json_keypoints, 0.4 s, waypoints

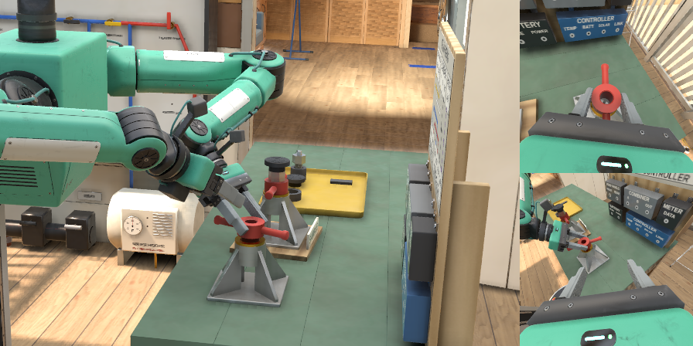R 446 -309 1134, 47 67 -58, 82 -57 0, 78. L 484 -86 1006, 65 -39 -66, -52 -85 -1, 51. Camera 615 -1631 1559, -7 96 -28, 100 9 3
{"right": {"points": [390.2, -389.2, 1203.7, 405.8, -280.8, 1134.3, 486.3, -336.9, 1134.1]}, "left": {"points": [406.6, -39.5, 1085.1, 465.5, -116.6, 1006.1, 502.5, -56.0, 1006.5]}}

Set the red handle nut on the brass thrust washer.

{"right": {"points": [390.2, -389.4, 1203.9, 405.8, -281.0, 1134.4, 486.3, -337.1, 1134.3]}, "left": {"points": [406.0, -39.7, 1074.7, 468.2, -111.6, 995.7, 498.9, -61.5, 996.1]}}
